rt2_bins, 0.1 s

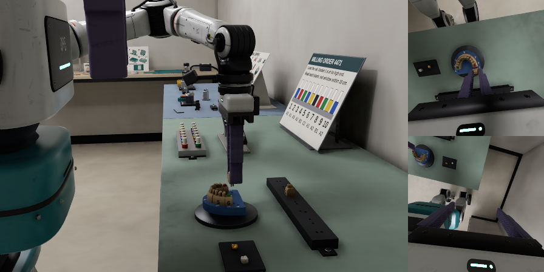R 231 -286 323, 0 0 -100, 0 -100 0, 128. L 438 99 71, 0 0 -100, 8 100 0, 16. Base. Camera 246 -646 336, 17 96 -23, 98 -18 -2

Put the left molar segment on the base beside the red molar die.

0 128 128 128 128 128 128 0 128 128 126 128 128 128 238 128 128 128
